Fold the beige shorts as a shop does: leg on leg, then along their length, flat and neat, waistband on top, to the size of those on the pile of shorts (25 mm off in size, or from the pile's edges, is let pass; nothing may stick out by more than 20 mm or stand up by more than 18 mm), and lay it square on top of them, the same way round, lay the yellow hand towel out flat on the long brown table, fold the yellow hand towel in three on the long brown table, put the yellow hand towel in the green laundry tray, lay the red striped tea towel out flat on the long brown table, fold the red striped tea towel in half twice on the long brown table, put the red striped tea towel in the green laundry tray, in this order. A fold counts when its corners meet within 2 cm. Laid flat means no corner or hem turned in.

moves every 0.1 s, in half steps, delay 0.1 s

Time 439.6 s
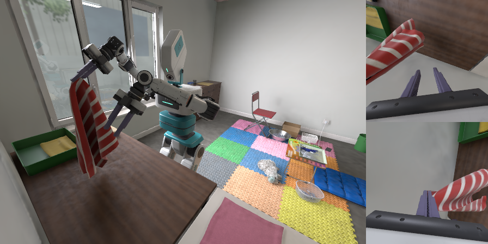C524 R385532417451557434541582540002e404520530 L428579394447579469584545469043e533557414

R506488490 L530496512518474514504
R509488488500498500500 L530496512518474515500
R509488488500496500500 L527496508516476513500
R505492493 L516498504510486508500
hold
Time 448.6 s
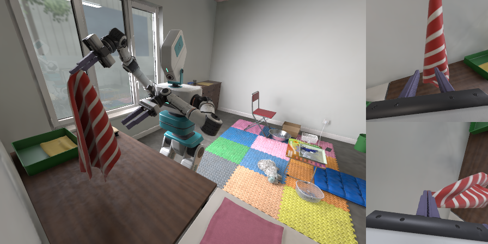C524 R394522406455554429536584541002e415521520 L434582417431542441435500576050e537575411

hold
hold
hold
hold
hold
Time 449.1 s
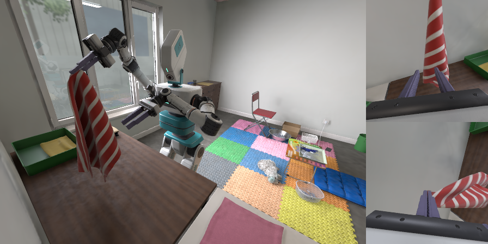C524 R394522406455554429536584541002e415521520 L434582417431542441435500576050e537575411

hold
R496500505495510492500
R494502510490518481500
R493502512489520479500
R493502512489520479500
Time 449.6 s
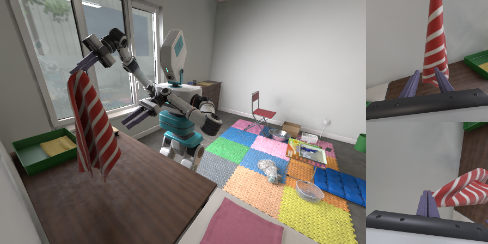C524 R393523407454555430547582533002e414520520 L434582417431542441435500576050e537575411

R493504512489520479500
R493504512489520479500
R494504510489520479500
R494504510489520479500
R493502512489520479500
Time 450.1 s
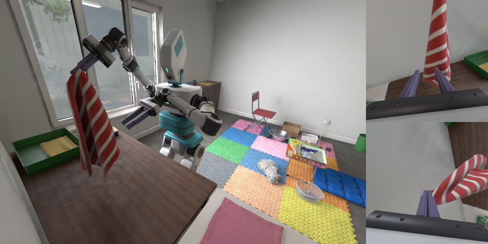C524 R391524410452557433567573514002e414520521 L434582417431542441435500576050e537575411

R493502512489520479500
R491504512489520479500
R491504512489520479500
R493504512491518479500
R494502510489520479500
